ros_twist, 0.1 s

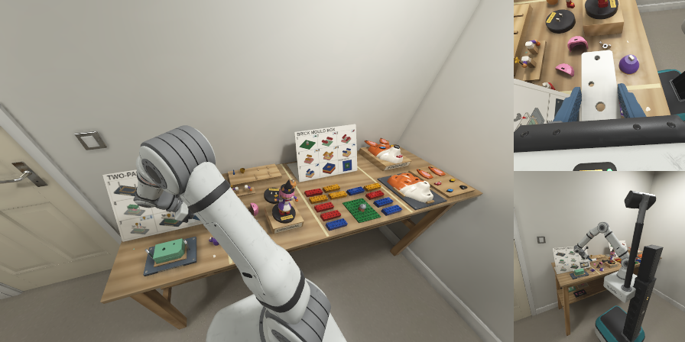R 485 145 140, -9 -74 -67, -99 11 1, 53. Base. Camera 4 118 715, 72 -29 -63, -37 -93 0

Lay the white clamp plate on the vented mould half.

twist: {linear: {x: -0.078, y: 0.263, z: -0.007}, angular: {x: 0.00, y: 0.00, z: 0.00}}
gripper: {position: 0.040}
cmd_vel: {linear: {x: 0.000, y: 0.000}, angular: {z: 0.00}}
